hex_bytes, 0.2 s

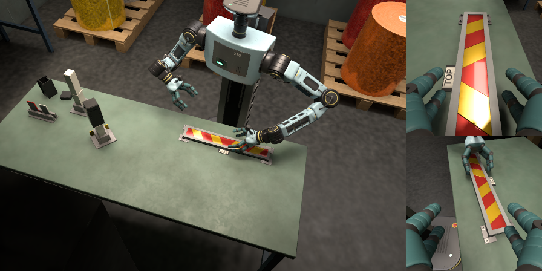R -17 1128 1055, 71 57 -40, -49 0 -87, 89, tips 19 -53 131, 19 53 131, -19 53 131, -19 -53 131. L 223 1246 896, -78 58 23, 28 0 96, 83, tips 19 50 131, 19 -49 131, -19 -50 131, -19 50 132. Base. Camera 1297, 4 80 59, 100 -5 0

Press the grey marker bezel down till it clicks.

80080080080080080032E8008008008008008008008008008008008008B87FD8FD800800800402800800800800800800800800800800800800800800800
